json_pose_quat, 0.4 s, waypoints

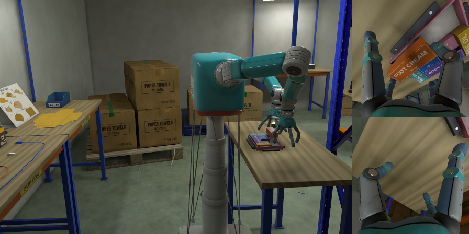R 300 -301 116, 1 -1 -100, 100 -1 1, 91, tips 0 -52 123, 94 0 111, 0 52 123, -96 0 109. L 335 11 71, -13 1 -99, -1 -100 -1, 102, tips 0 59 123, 84 0 118, 0 -57 123, -76 0 122. Base. Camera -271 -1764 660, 3 96 -27, 100 -4 -3
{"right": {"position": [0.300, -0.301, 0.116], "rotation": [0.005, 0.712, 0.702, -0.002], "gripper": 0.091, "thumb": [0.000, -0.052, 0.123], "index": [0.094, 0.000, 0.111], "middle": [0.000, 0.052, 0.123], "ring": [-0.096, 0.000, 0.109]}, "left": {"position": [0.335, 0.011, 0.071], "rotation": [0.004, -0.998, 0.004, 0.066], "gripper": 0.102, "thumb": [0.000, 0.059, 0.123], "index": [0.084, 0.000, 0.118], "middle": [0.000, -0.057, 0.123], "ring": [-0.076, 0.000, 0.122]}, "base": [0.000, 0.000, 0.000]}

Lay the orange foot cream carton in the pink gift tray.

{"right": {"thumb": [0.000, -0.053, 0.123], "index": [0.096, 0.000, 0.108]}, "left": {"position": [0.332, 0.012, 0.068], "rotation": [0.004, -0.998, 0.004, 0.067], "gripper": 0.087, "thumb": [0.000, 0.049, 0.124], "middle": [0.000, -0.042, 0.124]}}
